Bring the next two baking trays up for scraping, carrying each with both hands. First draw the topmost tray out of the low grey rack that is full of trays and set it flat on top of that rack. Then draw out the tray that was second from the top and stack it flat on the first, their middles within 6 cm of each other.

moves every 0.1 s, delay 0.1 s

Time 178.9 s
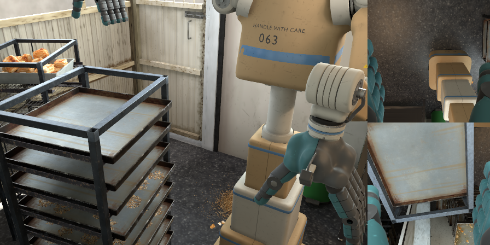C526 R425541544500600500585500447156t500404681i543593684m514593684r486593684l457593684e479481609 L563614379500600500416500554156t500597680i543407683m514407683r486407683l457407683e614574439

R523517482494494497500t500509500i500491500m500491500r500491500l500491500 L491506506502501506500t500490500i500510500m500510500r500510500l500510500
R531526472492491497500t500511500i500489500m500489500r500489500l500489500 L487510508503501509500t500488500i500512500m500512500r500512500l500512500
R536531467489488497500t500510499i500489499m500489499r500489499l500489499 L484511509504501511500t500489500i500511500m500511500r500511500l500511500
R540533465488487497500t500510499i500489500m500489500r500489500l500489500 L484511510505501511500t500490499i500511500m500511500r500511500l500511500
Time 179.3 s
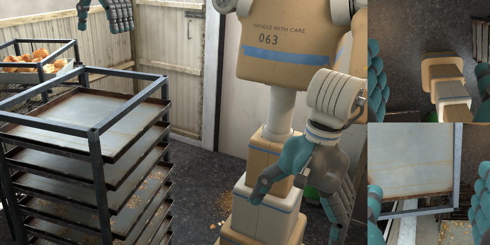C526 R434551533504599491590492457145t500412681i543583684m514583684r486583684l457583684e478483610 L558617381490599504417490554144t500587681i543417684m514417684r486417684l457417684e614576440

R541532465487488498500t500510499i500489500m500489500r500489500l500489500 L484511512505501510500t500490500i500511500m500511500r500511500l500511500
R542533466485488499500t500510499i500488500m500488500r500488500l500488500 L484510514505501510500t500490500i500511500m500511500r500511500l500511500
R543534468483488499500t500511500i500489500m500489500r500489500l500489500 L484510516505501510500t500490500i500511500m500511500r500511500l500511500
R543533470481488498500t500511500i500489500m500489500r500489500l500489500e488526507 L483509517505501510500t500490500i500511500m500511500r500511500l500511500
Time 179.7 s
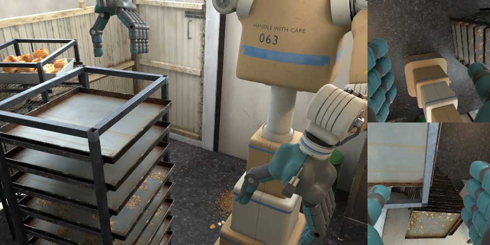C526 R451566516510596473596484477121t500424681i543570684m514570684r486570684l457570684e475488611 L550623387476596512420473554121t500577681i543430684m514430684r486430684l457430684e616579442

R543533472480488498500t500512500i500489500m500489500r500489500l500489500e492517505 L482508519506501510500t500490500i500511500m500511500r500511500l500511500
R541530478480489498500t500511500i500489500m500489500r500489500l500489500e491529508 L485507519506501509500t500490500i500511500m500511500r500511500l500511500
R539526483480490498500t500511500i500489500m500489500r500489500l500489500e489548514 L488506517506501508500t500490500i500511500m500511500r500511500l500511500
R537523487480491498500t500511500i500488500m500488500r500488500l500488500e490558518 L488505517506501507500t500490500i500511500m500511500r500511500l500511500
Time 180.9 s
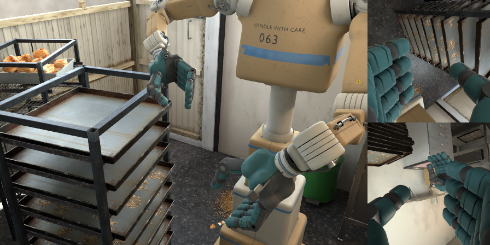C526 R497599498528542414596491527053t500458681i543537684m514537684r486537684l457537684e480551635 L530631412448576538439435546061t500548681i543461684m514461684r486461684l457461684e617590451

R521515516483507509500t500502500 L489503521506501508500t500495500
R516516519486510511500t500510498i500496499m500496499r500496499l500496499 L489503523506501508500t500495500i500499500m500499500r500499500l500499500
R513517521488512513500t500503500i500499500m500499500r500499500l500499500 L488502523506500508500t500494499i500502499m500502499r500502499l500502499
R509517523491515514500i500501500m500501500r500501500l500501500 L487503523506500508500t500498500i500499500m500499500r500499500l500499500
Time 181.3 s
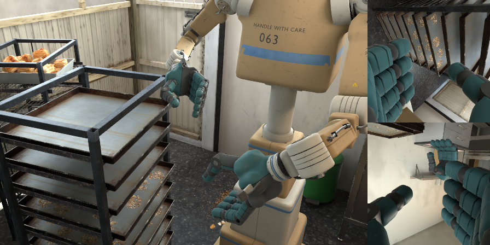C526 R504606505511522403598512514046t500462680i543534683m514534683r486534683l457534683e514577648 L524633422440566545448425540056t500544681i543462684m514462684r486462684l457462684e616594455

R506518525493516514500i500502500m500502500r500502500l500502500 L487503523506501508500t500498500i500499500m500499500r500499500l500499500
R502518526495517513500 L488503523506501508500
R498520528497519513500 L487503523507500508500
R495519530498520513500 L488502524507500508500
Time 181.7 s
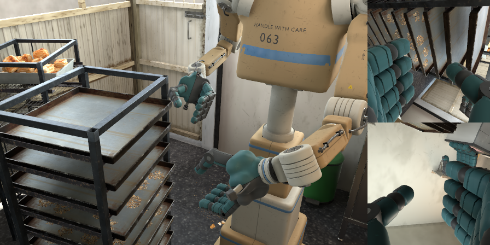C526 R505614516482511402594532486047t500462680i543535683m514535683r486535683l457535683e559586648 L517635432433553551458415533054t500542680i543462684m514462684r486462684l457462684e615598461

R491520533499521513500 L488502525506500508500
R486519535500522512500 L488502525506501508500
R482518536501522511500 L489502524506501507500
R480517536503521511500 L490502523505500507500
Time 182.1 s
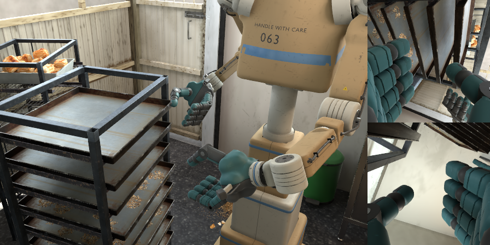C526 R499623531449504414577548457048t500462680i543535683m514535683r486535683l457535683e586584638 L512636443428540557469408524054t500542680i543462684m514462684r486462684l457462684e613601467

R481515533505519510500 L491501519504499506500
R484511527506516508500 L493500515503499504500
R488507519505512505500 L496499511503500503500
R495502509503506503500
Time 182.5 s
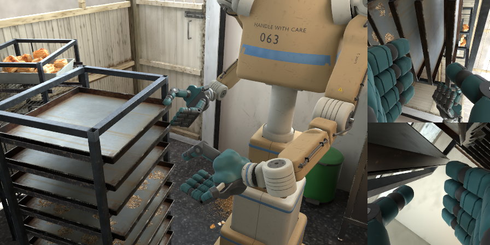C526 R490630545429502430557560444048t500462680i543535683m514535683r486535683l457535683e592583635 L507637450424530558476405519054t500542680i543462684m514462684r486462684l457462684e612603472

hold
L502498500
hold
R501498500
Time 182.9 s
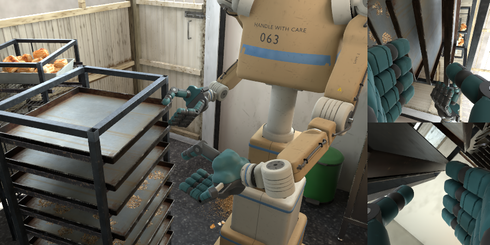C526 R489631546427502432554562443048t500462680i543535683m514535683r486535683l457535683e593584634 L507637451424529559477404518054t500542680i543462684m514462684r486462684l457462684e612603473

hold
L502497501
L503497501
hold
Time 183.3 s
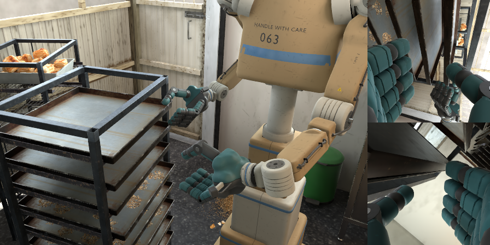C526 R489631546427502432554562443048t500462680i543535683m514535683r486535683l457535683e593584634 L507636451424529558476404518054t500542680i543462684m514462684r486462684l457462684e612604473

hold
R500499501500501500500t500501500
R495504504501503499500t500505500i500496500m500496500r500496500l500496500
R490510508502504498500
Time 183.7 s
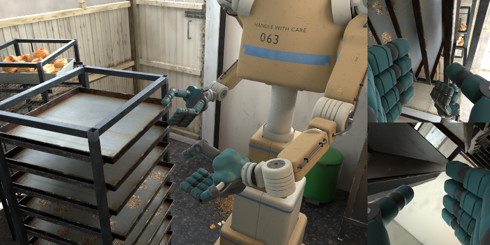C526 R489631547426502433554562442047t500462680i543535683m514535683r486535683l457535683e593584634 L508636451424529558476404518054t500542680i543462684m514462684r486462684l457462684e612604473

R488512510502506497500t500505500i500496500m500496500r500496500l500496500
R488512510502508497500t500505500i500496500m500496500r500496500l500496500
R490510507503507497500t500505500i500496500m500496500r500496500l500496500
R494507505502506497500t500499500i500496500m500496500r500496500l500496500
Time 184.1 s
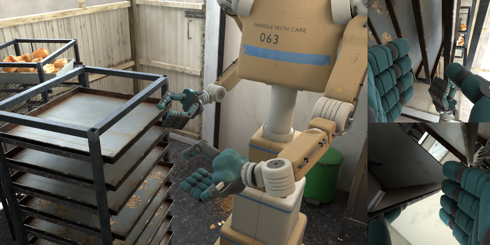C526 R483637551421507440551561440037t500467680i543530683m514530683r486530683l457530683e590586634 L507636451424529558476404518054t500542680i543462684m514462684r486462684l457462684e612604473

R499503503501504498500t500498500i500496500m500496500r500496500l500496500
Ri500496500m500496500r500496500l500496500
Ri500496500m500496500r500496500l500496500
Ri500496500m500496500r500496500l500496500
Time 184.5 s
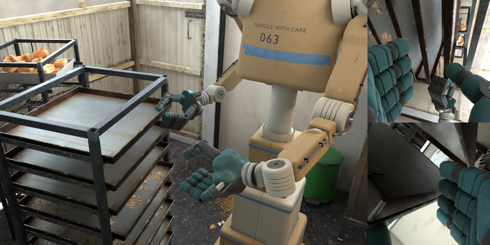C526 R481639551418510443550561439033t500467680i543526683m514526683r486526683l457526683e590587633 L508636451424529558476404518054t500542680i543462684m514462684r486462684l457462684e612604473

R501498500i500496500m500496500r500496500l500496500
Ri500496500m500496500r500496500l500496500
Ri500496500m500496500r500496500l500496500
Ri500496500m500496500r500496500l500496500
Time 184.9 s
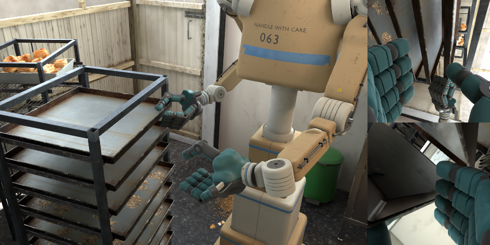C526 R481638551418510443550561439028t500466680i543520683m514520683r486520683l457520683e590587633 L507636451424529558476404518054t500542680i543462684m514462684r486462684l457462684e612604473

R502498501i500496500m500496500r500496500l500496500
Ri500496500m500496500r500496500l500496500
Ri500496500m500496500r500496500l500496500
R501498500i500496500m500496500r500496500l500496500
Ri500496500m500496500r500496500l500496500
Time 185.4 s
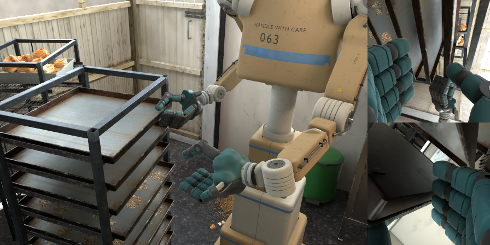C526 R481638551418510443550561439024t500466680i543516683m514516683r486516683l457516683e590587633 L508636451424529559476404518054t500542680i543462684m514462684r486462684l457462684e612604473

Ri500496500m500496500r500501500l500496500
Ri500496500m500496500l500496500
R502498501i500495500m500495500r500502500l500495500
R506498500501498501500
R512498498502495503500i500495500m500495500l500495500 L500498501
